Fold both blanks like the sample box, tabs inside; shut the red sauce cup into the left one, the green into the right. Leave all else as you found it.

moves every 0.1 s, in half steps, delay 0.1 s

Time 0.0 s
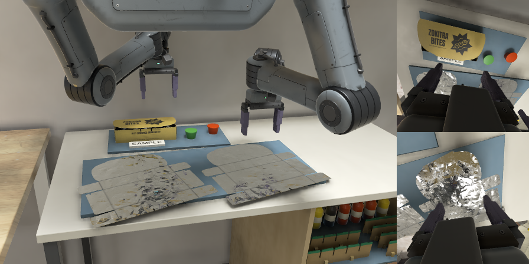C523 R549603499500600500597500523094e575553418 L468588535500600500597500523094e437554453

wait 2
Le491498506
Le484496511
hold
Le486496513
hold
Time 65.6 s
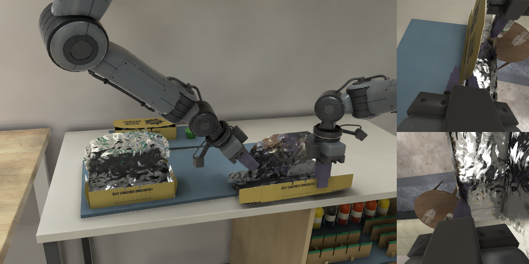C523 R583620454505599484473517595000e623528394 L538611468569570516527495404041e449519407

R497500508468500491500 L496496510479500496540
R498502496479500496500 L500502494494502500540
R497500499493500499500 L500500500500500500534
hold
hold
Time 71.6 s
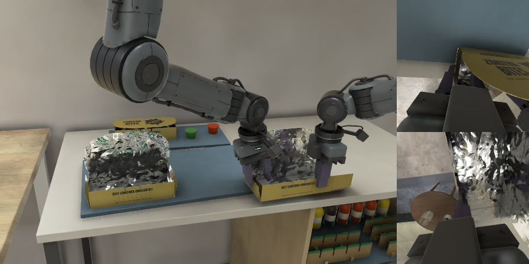C523 R583620452501600498473502596000e632526391 L541619453512599511595486526035e475528389

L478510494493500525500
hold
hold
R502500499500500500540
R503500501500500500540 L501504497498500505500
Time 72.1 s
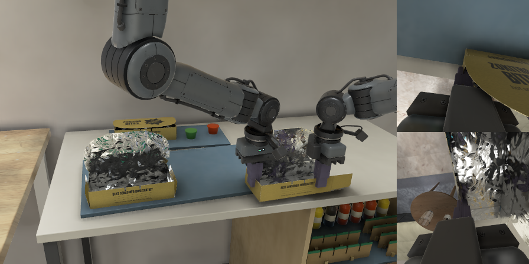C523 R582620452501600498473502596000e632526391 L538620452500600507596498527001e476529393

R503500501501500502540 L501506497497500510500
R503500501501500502540 L503506497499500507500
R502500499500500500540
R500500500500500500540
R502500499500500500540
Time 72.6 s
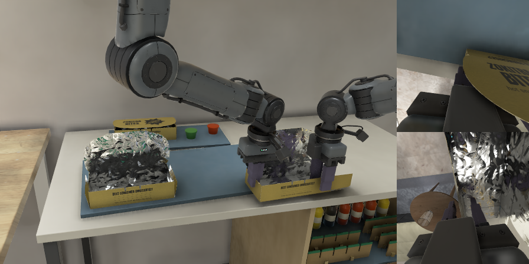C523 R583620452500600499473501596051e632526391 L538620452496600507596502527001e477529395

R502500499500500500540
R502500499500500500529
hold
hold
R533504517499514507500
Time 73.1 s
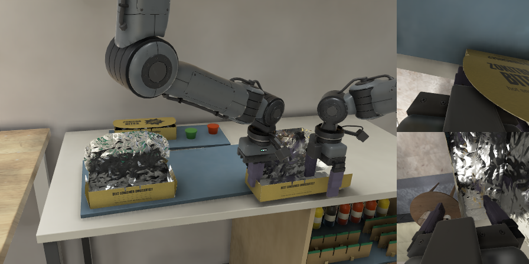C523 R583620452500600499473501596094e632526391 L538620452496600507596502527001e477529395

R564508536500526515500
R577510542500530517500
R575510541499530518500
R574508543499530520500
R567508544500528517500
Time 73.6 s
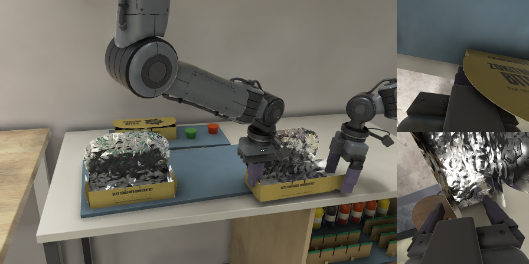C523 R602623464483599500500500600094e631527391 L538620452496600507596502527001e477529395

R535506548499518509500
R495500556501500502500
R467498541500462500500 L501506497
R464500512500432500460
R484500483500450500460
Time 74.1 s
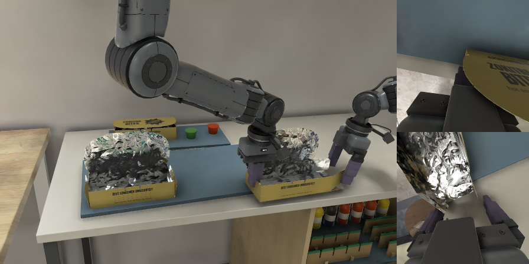C523 R601623474479598496481500598094e631526406 L538620452496600507596502527001e477529395

R505500459500482500460
R510500461e507502463
R503500481500500500460
R493500492
R490500496
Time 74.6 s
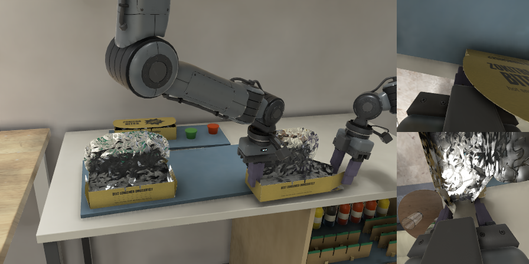C523 R601623467480598494473500596040e632526401 L538620452496600507596502527001e477529395

R481502497
R474504495
R470502495499500503500
R472498496496506506500
R487496499489534509500
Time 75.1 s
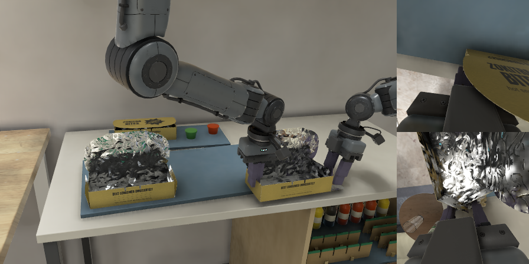C523 R594624466477597493474501597041e629527401 L538620452496600507596502527001e477529395

R503494501480566508500
R511492500470588506500
R513492499465598504500e439508494
R512492497463602500500e435506494
R509496494461602499500e435504494
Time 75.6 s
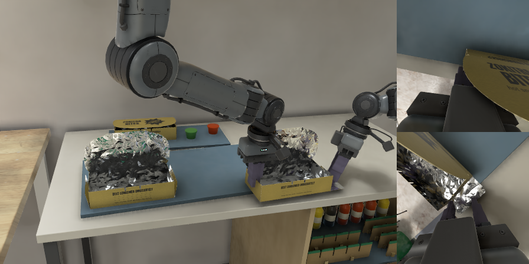C523 R597622466465593490559530575041e615529399 L538620452496600507596502528001e477529395

R510500494461602494500
R513506490464594491500
R510514492478558494500
R505518496491518499500
R498514501497502508500
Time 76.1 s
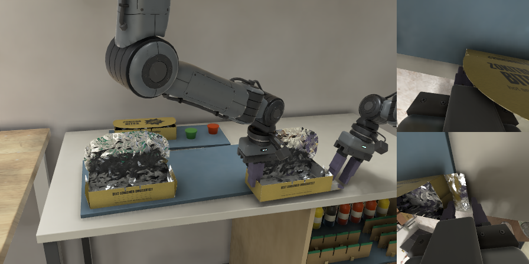C523 R598624464463592490589538525041e606529398 L538620452496600507596502528001e477529395

R494508502496500517500
R487500501494498522500
R485494500493498525500
R487488501494500522500
R493482505495500519500
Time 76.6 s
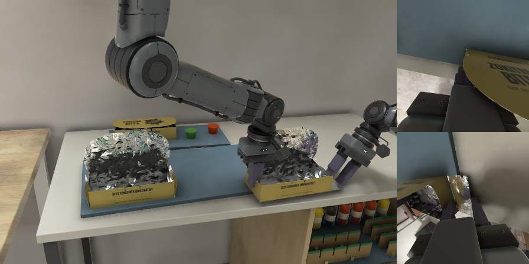C523 R595623465445582485579558522041e607528410 L538620452496600507596502528001e477529395

R490476508498498516500
R490472513502498510500
R487472510505500507500
R483476505507500501500
R478484498509502490500
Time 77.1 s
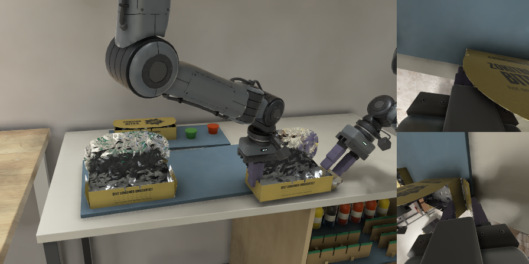C523 R592617467439578487575562524041e604527414 L538620452496600507596502528001e477529395

R472490490509502479500
R473498487511502468500
R477506490513502458500e488504384
R483512494514504455500e522500390
R491516499515504453475e559500418
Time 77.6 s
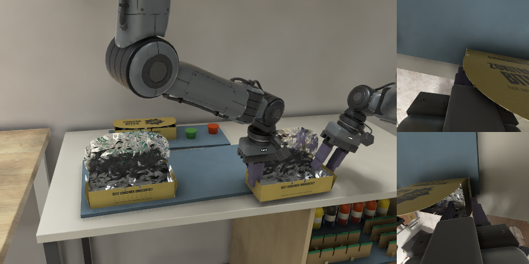C523 R586617465467594497590533527041e598528388 L538620452496600507596502528001e477529395

R512518504514502455500
R525518503512502461460
R525510503507502475500
R509504501
hold
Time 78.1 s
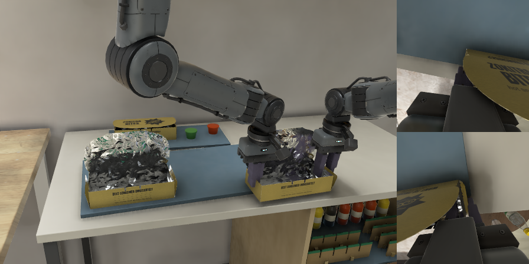C523 R589620466494600506596504527011e615528384 L538620452496600507596502528001e477529395

hold
hold
R502500499500500500500
hold
hold
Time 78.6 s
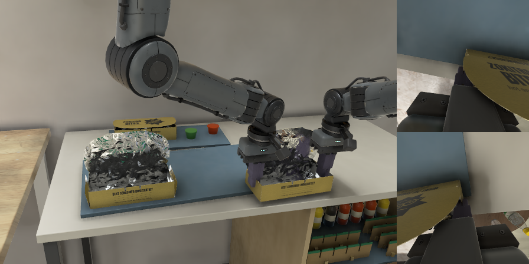C523 R589620466495600506596503528001e616528384 L538620452496600507596502528001e477529395

R498500512501502497500 L496502510499502498500
R492500529502502495500 L490500528498502496500
R483500559501500497500 L480498558
R478500578 L477500576500500500500
R482500568 L480500567
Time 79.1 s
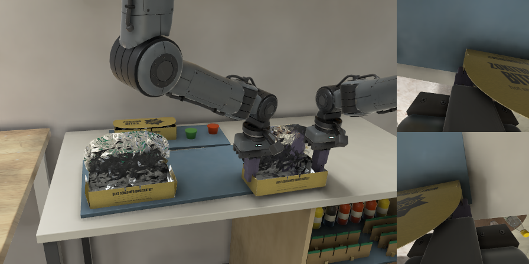C523 R586620477498600507596500527001e613529395 L535620463498600507596500527001e480529399

R489502543 L488502539
R497510514501500497500 L496512512498500501500
R500518500 L501518497499500503500
R501520493 L501520493
hold
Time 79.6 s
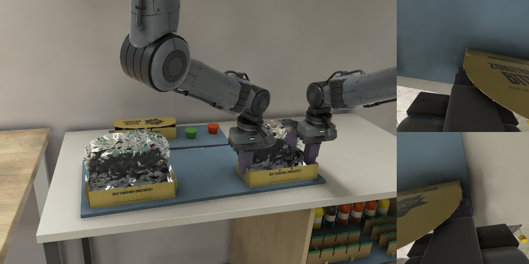C523 R584620483499600507596499527001e612529400 L534620468497600507596501527001e482528402

hold
hold
L500518494499500503500
R501518493
hold
hold
hold
L501520493
hold
hold
R501520493
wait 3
L500522494
hold
hold
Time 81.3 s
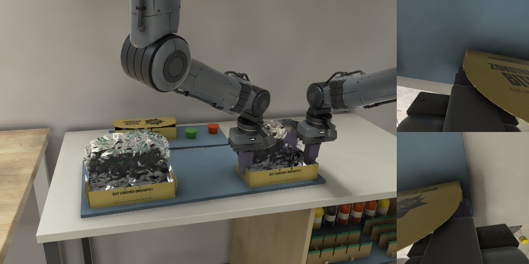C523 R584620483499600507596499527001e612529400 L534621468497600506596501528001e482528403

R501522493
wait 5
R501510497 L499512498500502500500
R501500502498500501521 L496502502501502497521
R499498503 L497500503
hold
R502500499500500500500
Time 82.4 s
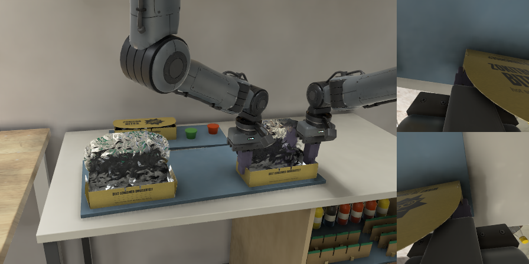C523 R584620483498600507596500527021e612529401 L533620469498600506596500527002e482529402

hold
hold
L500500500
hold
R500496500 L499496498
